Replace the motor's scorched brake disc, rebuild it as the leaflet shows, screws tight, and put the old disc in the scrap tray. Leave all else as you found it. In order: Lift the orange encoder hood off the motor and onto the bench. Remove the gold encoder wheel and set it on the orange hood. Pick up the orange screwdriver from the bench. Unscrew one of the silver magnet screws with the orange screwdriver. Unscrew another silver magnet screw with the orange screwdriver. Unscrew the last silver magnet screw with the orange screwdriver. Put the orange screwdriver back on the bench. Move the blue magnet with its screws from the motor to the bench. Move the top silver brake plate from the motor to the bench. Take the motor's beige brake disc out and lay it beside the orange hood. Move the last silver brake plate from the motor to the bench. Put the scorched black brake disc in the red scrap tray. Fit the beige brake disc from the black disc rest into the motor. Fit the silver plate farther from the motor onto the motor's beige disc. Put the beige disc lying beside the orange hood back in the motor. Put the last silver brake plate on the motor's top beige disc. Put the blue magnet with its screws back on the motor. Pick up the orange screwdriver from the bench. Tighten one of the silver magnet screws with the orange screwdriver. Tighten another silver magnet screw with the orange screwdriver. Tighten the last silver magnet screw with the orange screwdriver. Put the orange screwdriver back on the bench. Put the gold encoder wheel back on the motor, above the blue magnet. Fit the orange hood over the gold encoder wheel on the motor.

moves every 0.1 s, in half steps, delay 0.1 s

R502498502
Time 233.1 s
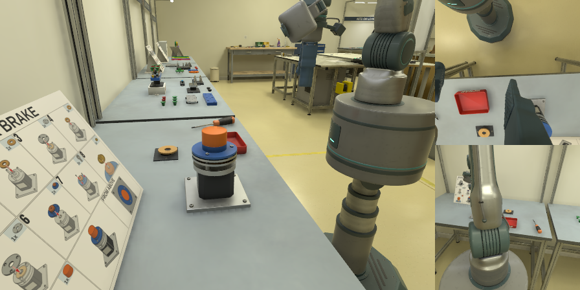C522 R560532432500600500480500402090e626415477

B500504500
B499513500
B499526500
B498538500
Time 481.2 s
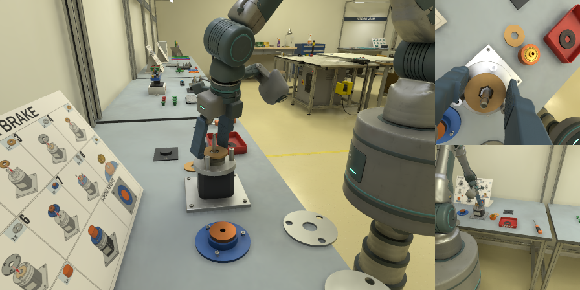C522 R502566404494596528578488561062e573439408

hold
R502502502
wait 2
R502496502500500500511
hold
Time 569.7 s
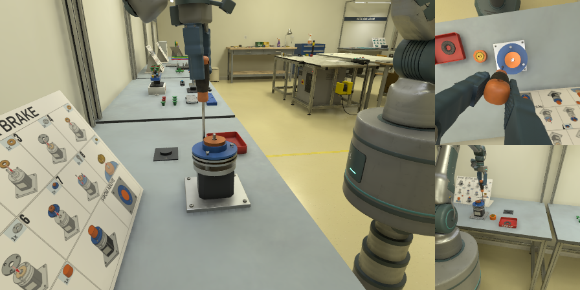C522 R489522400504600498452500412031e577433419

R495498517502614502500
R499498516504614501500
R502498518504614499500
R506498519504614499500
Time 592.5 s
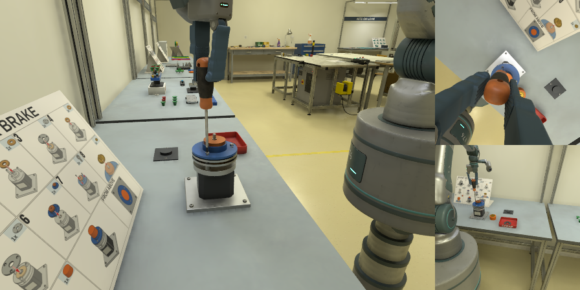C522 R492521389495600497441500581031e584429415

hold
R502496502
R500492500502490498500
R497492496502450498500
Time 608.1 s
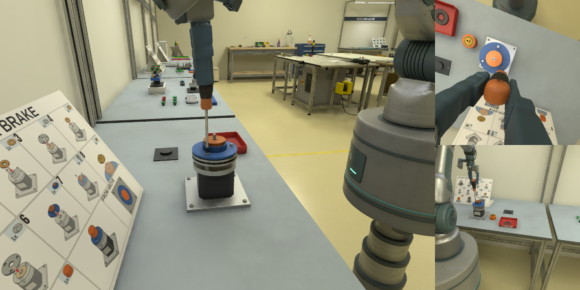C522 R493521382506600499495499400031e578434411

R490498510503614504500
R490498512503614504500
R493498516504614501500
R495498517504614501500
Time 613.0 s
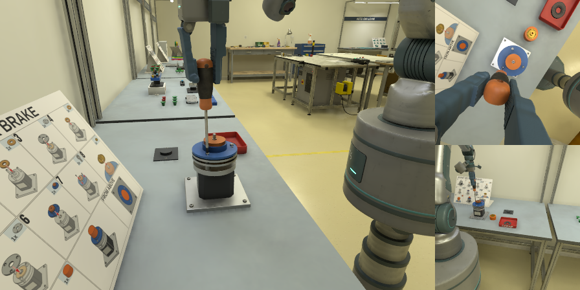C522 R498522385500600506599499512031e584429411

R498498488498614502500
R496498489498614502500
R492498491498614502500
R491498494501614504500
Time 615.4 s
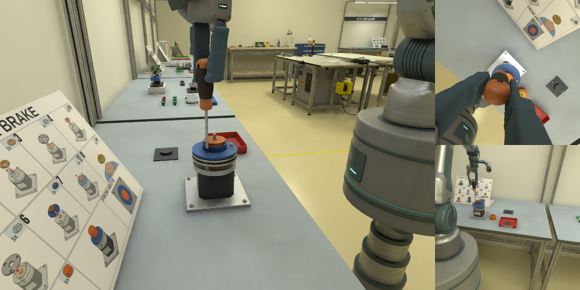C522 R492522389495600497442500581031e584429415

R497492496502450498500
R495494493502406498500
R494498489500386500500
R496498489498384500500
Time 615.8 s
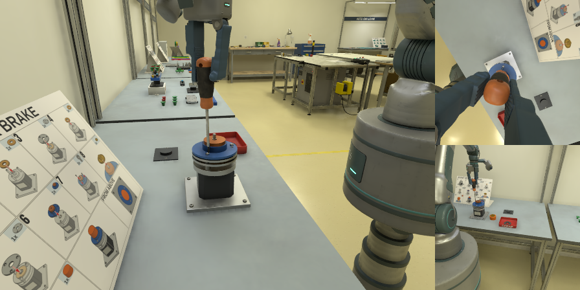C522 R491521387499600497406500535031e581431414

R500496488496384501500
R502496487496384501500
R506496487498384502500
R509498486498384500500
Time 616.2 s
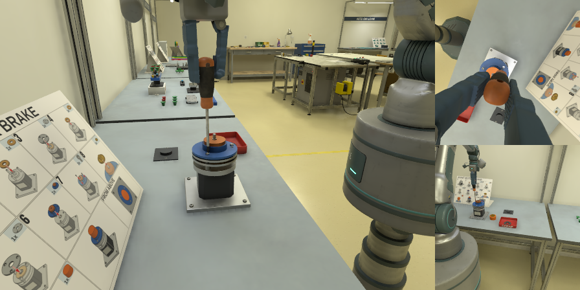C522 R491521384502600497414500449031e579433412

R512498489498384500500
R513496493498386498500
R516496497498386498500
R516498499498384498500
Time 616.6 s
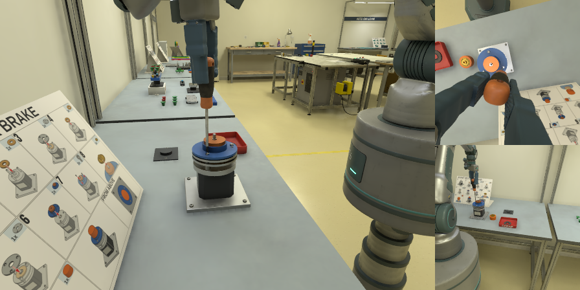C522 R493521382504600500484500401031e579433411

R518498500498384498500
R517498505498384498500
R516496509500384498500
R514496511500384498500
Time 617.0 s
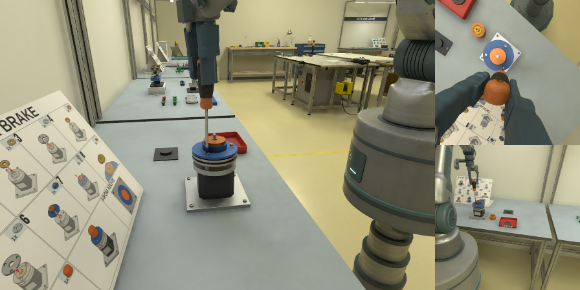C522 R496521383504600503567500426031e581431410

R513496514500384498500
R511496514500384498500
R507496517500384500500
R503496518500384500500
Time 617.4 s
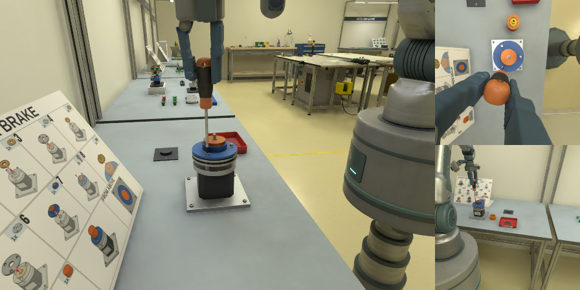C522 R498521385500600505600499505031e585429412

R499496516500384498500
R497496515500390500500
R496498513500414500500
R500498508500442500500
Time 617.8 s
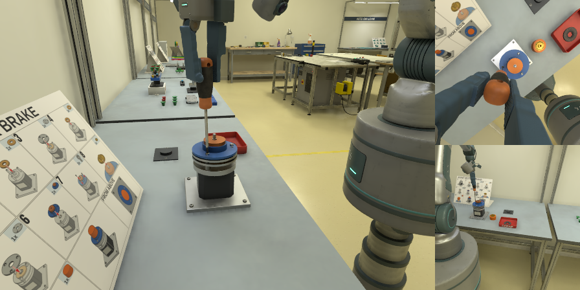C522 R497521388497600503567499574031e586428413

R501500504500470502500
R502504502500490502500
hold
hold
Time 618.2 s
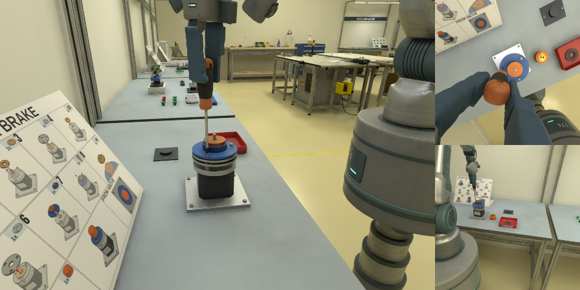C522 R497521388496600503556500583031e586427414

R506502499500532500500
R509502496500562500500
R509500492500578500500
R506500491500582500500
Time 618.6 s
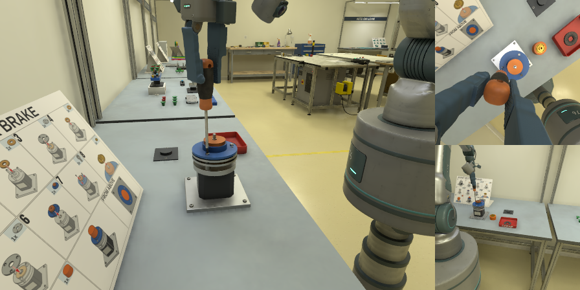C522 R498522387497600505583500556031e586428413

R506500489500584500500
R504500489500584500500
R502500489498584500500
R500500492498586500500
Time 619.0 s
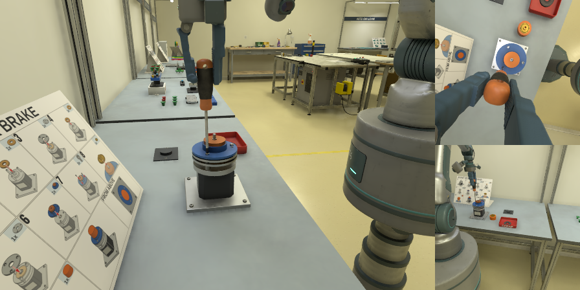C522 R498522385501600506600499497031e584430411

R498500492498586502500
R496500493498584502500
R495500493498584502500
R493500495500586502500
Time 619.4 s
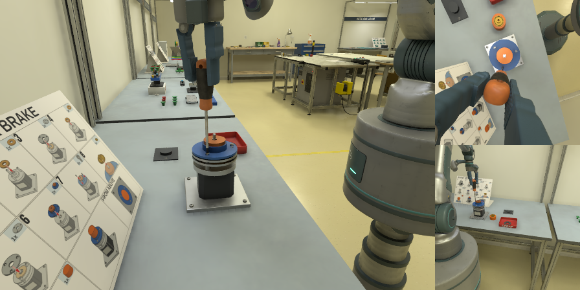C522 R497522383504600504578499438031e581432410

R493500495500586502500
R491500498501584504500
R492500502501584504500
R491500504501584504500
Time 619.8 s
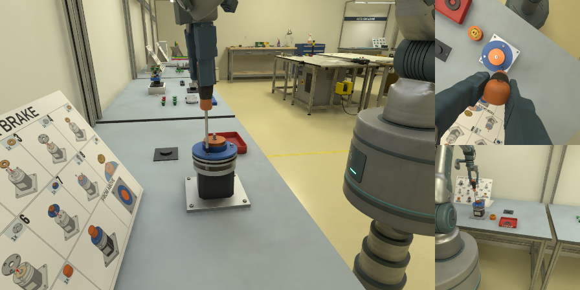C522 R495522382506600501526500403031e579433410

R491500506501584504500
R491500506500586502500
R491500508502586502500
R492500510503584504500
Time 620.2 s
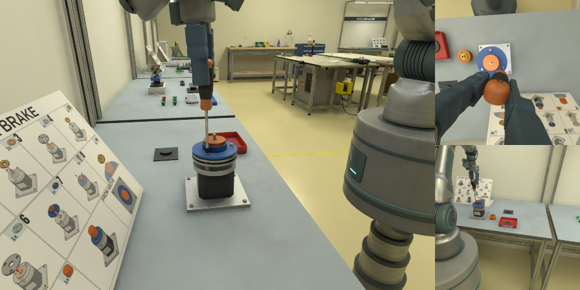C522 R492522382505600497463500407031e577434411

R494500511503584504500
R496500513503584504500
R496500513502584502500
R499500515504586501500
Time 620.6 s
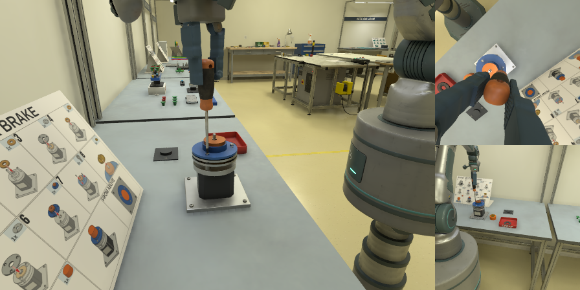C522 R491522384503600495415499447031e578433413

R501500514504586501500
R503500516504584501500
R505500515504584501500
R507500515504584499500
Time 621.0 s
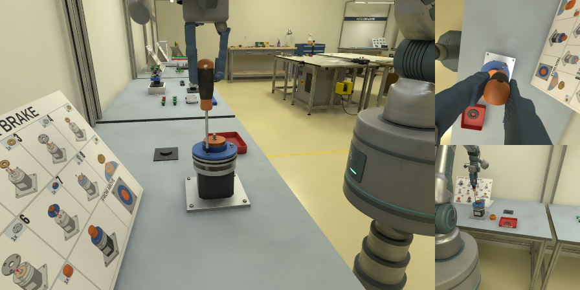C522 R491522387499600494400499509031e580431414

R509500513504584499500
R511500512504584499500
R513500512504584499500
R512500510502578498500
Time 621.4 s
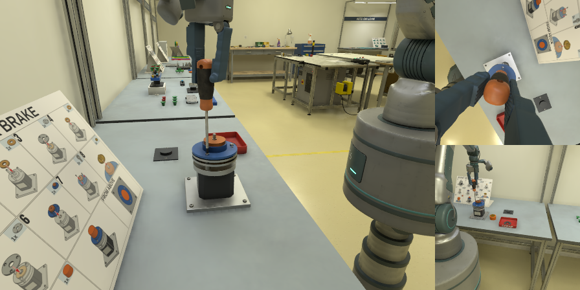C522 R492522388496600496425499566031e583429415

R509500506502548498500
hold
R505500503
R505500503502502498500
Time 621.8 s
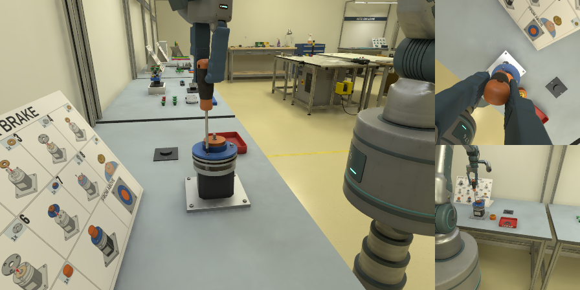C522 R492522389495600497441499580031e584429415

hold
hold
hold
R503500504502494498500
R502498502502488498500
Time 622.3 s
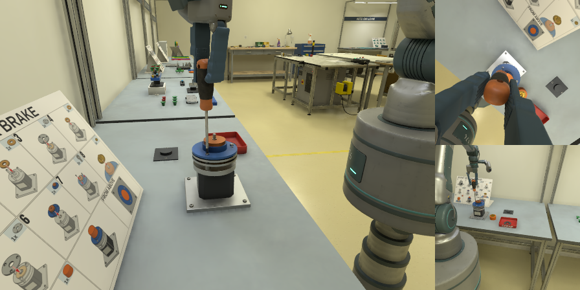C522 R493522389495600497441500581031e584429415

R502498502502490498500
hold
hold
R505496503
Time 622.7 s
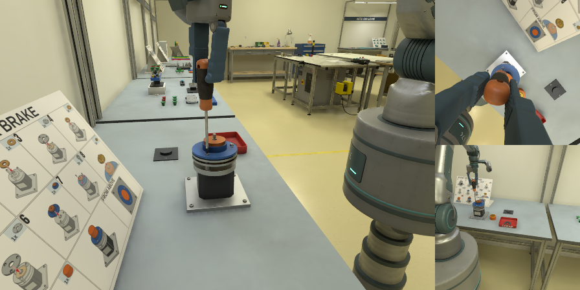C522 R492522389496600497437500577031e583429415

R502492502502492500500
R497492496502450500500
R495494493502406498500
R494498489500388498500
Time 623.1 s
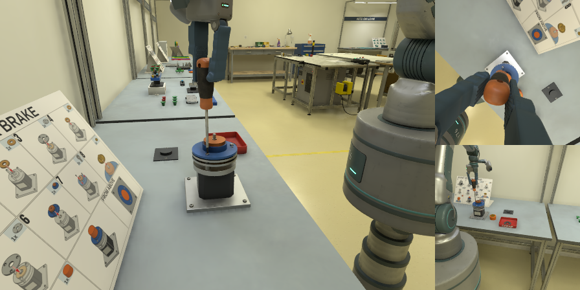C522 R492521388497600497419499558031e581430414

R495498487498384500500
R499496486496384503500
R504496487496384503500
R506496487496384503500
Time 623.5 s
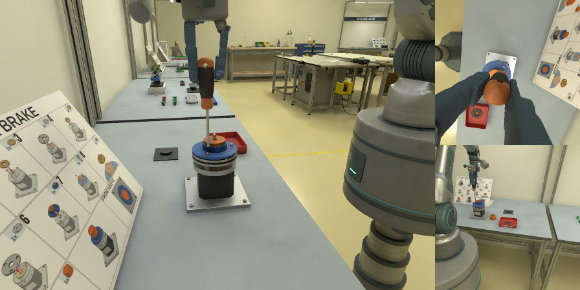C522 R491521385501600496403500474031e579433413

R510498488498384500500
R513498491498384498500
R515496493498386498500
R516496497498386498500
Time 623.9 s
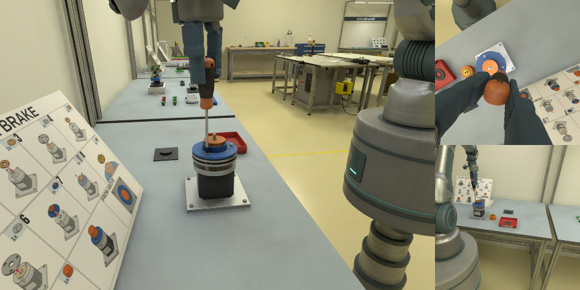C522 R492521382504600498459500409031e579433411

R518496498498384498500
R519496502498384498500
R518496507500386500500
R516496509500390500500
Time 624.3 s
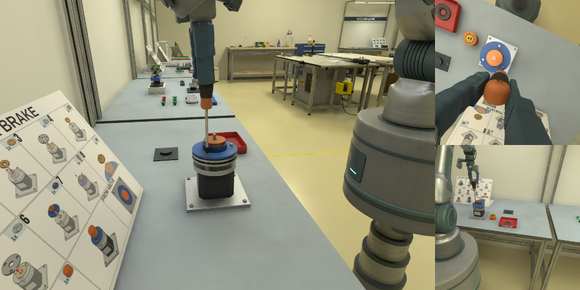C522 R495521382505600501544499410031e581432410

R512498510500402498500
R507502507500442498500
R503502504500480500500
R504502501
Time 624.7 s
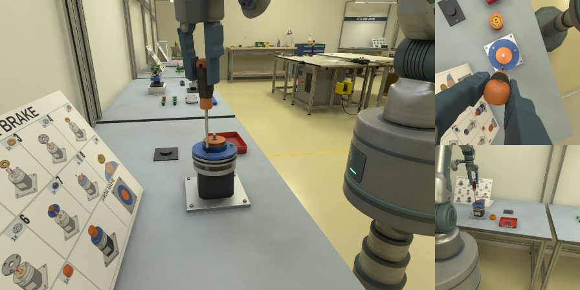C522 R497522383503600504586499449031e582431411

hold
hold
hold
R500502500500532500500
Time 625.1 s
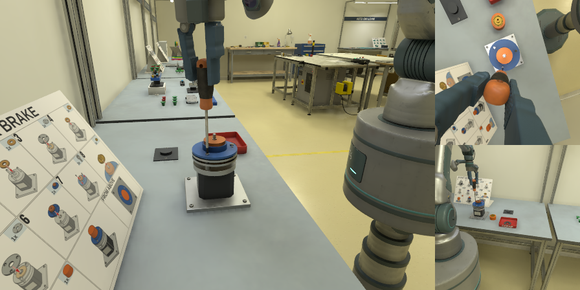C522 R497522383503600504586500449031e582431411

R497502496500564500500
R493502495500580500500
R491502498500584500500
R492500500500586502500
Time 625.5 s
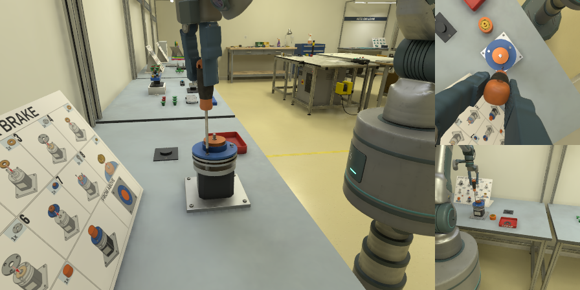C522 R496522382505600502554499416031e580433410

R490500500500588502500
R490500502500590502500
R491500504502586502500
R495500505502566502500
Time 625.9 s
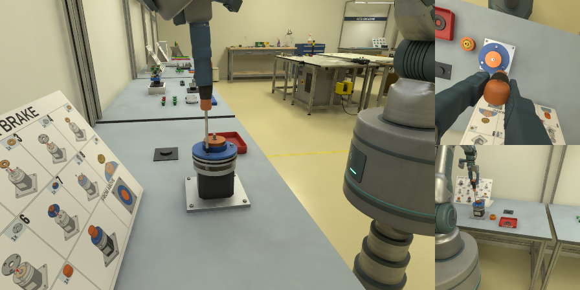C522 R493522382506600499493499400031e577434411

R499500504500544502500
R499500506501534504500
R499500504502534502500
R499500504502534502500
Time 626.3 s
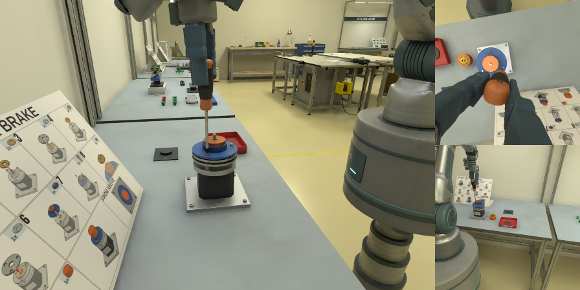C522 R492522382505600497463499407031e577434411

R499500506500534502500
R504496501500498500500
hold
hold
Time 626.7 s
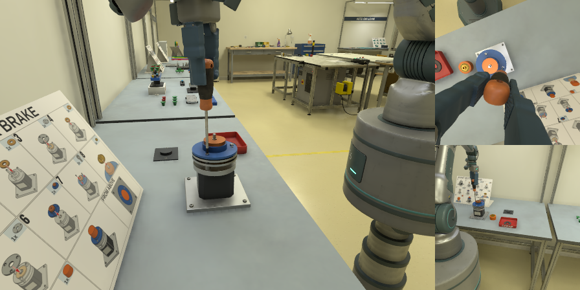C522 R492522382505600498457500410031e577434411

hold
hold
R503492504498498500500
R501488504498498502500
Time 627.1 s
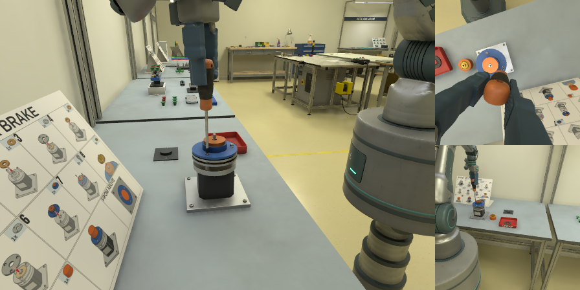C522 R492522382505600498457500410031e578434411

R501488504
R504490501500492500500
R508488498500456500500
R514488497500418500500
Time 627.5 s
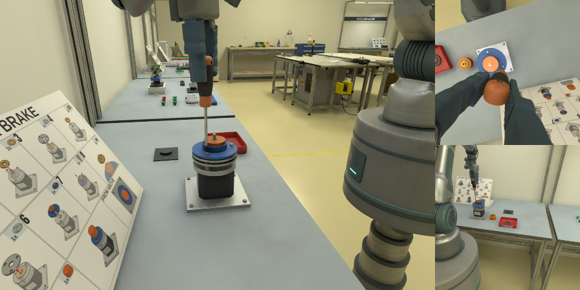C522 R492520383504600497464499407031e579433411

R522490496500402500500
R530494496500400498500
R541496500498400498500
R550496504498398498500
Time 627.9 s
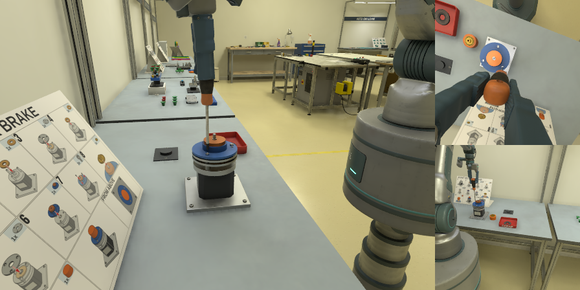C522 R497519381505600501536499407031e583430411

R556496515500398500500
R556496526500398500500
R549496539500398498500
R540496549500398498500
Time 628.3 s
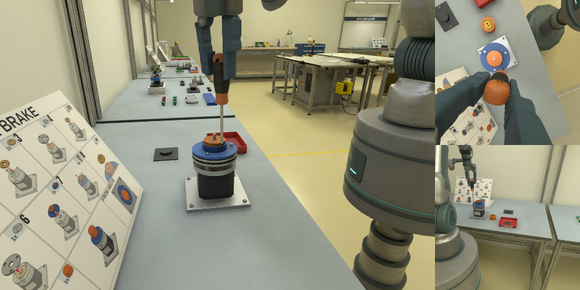C522 R508519385502600503591500459031e593423414

R527496552500398498500
R516496550502400498500
R506498542502400500500
R500498533500398500500
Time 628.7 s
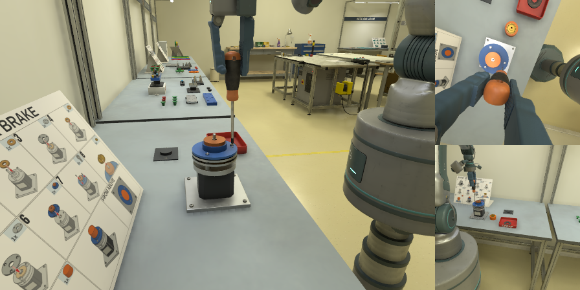C522 R512519396500600504594499535031e599420419

R496498523500398500500
R495498515500398500500
R492498510500398502500
R491498508500406502500
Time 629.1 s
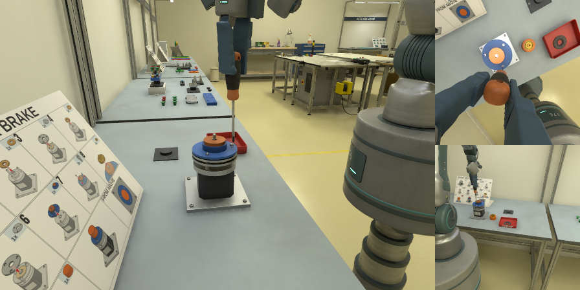C522 R511519400497600502542499591031e599420420

R497500505500442502500
R500502502500480502500
R502504502
R502506502
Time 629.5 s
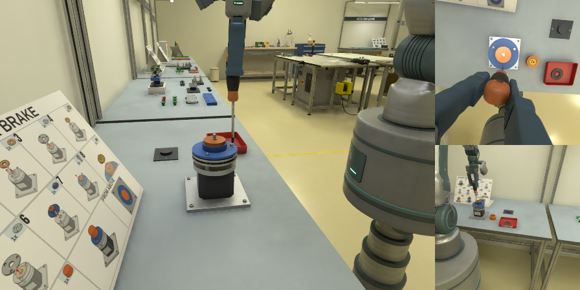C522 R510520401495600501508499600031e599420420

R502504502500500500500
R505500503
hold
hold
R508502500502530498500
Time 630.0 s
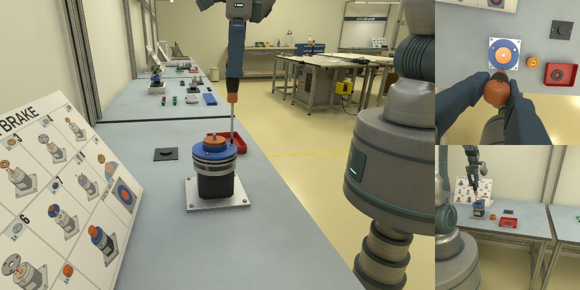C522 R509521400495600501508499600031e599420420

R512502500502564498500
R513502495500588498500
R515502493500602498500
R512502489500608498500
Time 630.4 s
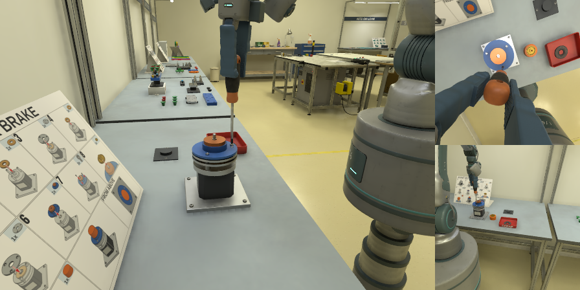C522 R511520399496600504564500577031e599420419

R510502488500608498500
R506500489500608498500
R504500487498608500500
R502500487498608500500
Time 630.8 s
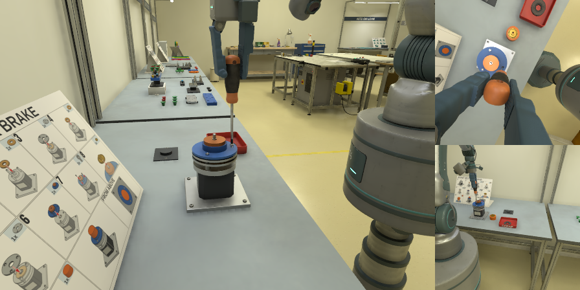C522 R512521396500600506600499506031e597421418

R498500488498608500500
R494500491498608500500
R492500491498608500500
R491500494498608502500
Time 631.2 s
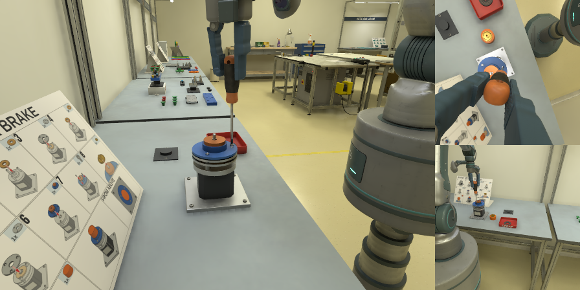C522 R510521394504600504572499431031e593423417

R491500496498608502500
R490500500498608502500
R488500502498608502500
R489500504500608502500
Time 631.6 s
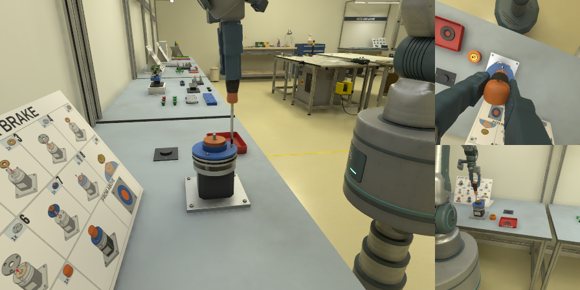C522 R508521393505600499499499400031e591424417

R489500508500608502500
R492500512501608504500
R494500513501608504500
R495500515502608502500
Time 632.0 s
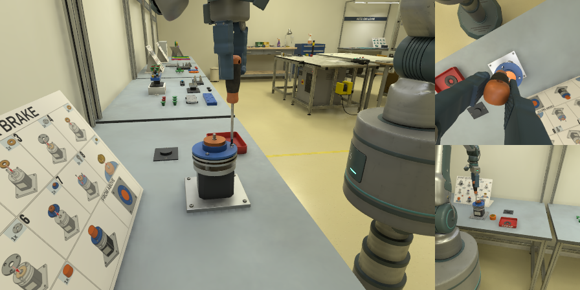C522 R505521395503600496426499433031e591424419

R497500515502608502500
R501500516502608502500
R505500517502608502500
R507500517502608502500
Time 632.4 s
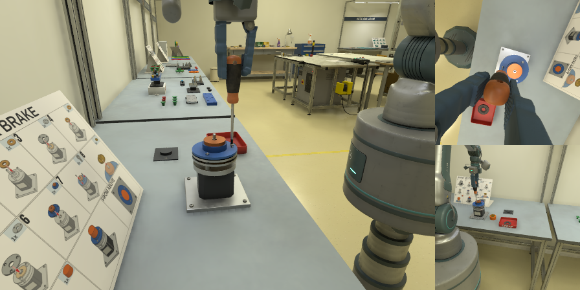C522 R505521398499600495400499509031e593423420

R509500515502606500500
R513500512504606499500
R514500509502600500500
R510500508502562500500
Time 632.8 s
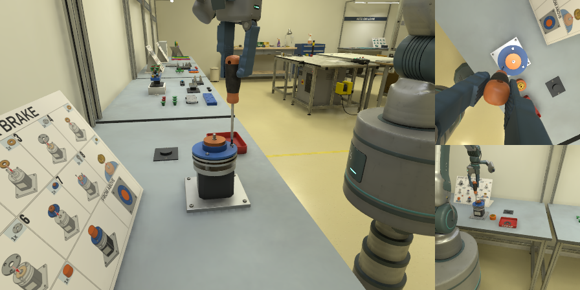C522 R507521400495600497437499577031e597421421

R505500505502522498500
hold
hold
R505496503
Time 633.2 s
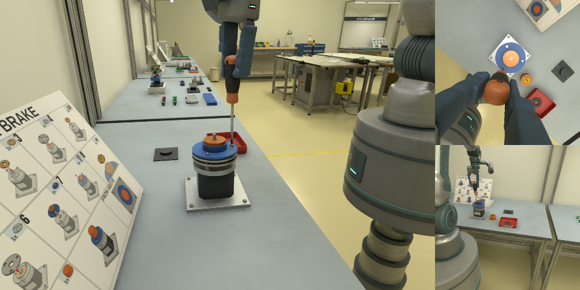C522 R507521400495600498445500584031e597421421

R500494502502490500500
R496492499502448500500
R493494493502406500500
R492496489500388500500
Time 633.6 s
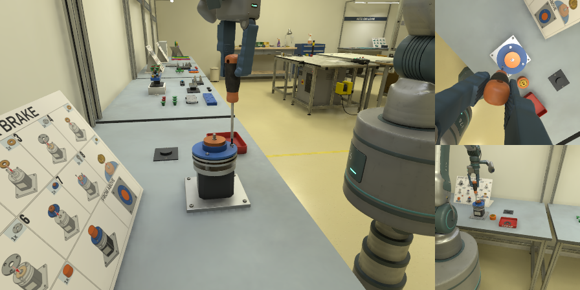C522 R506520400497600497418499557031e595422420

R496498489498384500500
R498496488498384502500
R503496485498384502500
R506496487498384500500
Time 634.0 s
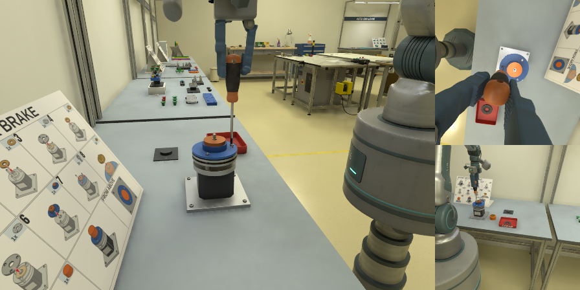C522 R505520396500600496404499473031e592423419

R508496488498384498500
R512496489498386498500
R515498491498386500500
R517496495498384500500
